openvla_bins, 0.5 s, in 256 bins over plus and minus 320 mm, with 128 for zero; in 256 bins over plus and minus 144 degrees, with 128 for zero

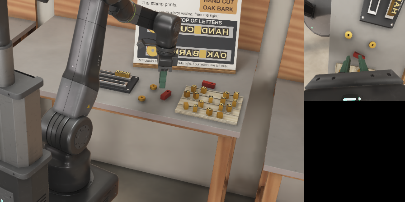R 37 -66 1820, -8 85 52, -2 -52 85, 24. Camera 1800, 7 -85 -52

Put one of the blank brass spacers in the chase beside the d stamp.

158 145 112 128 122 124 56
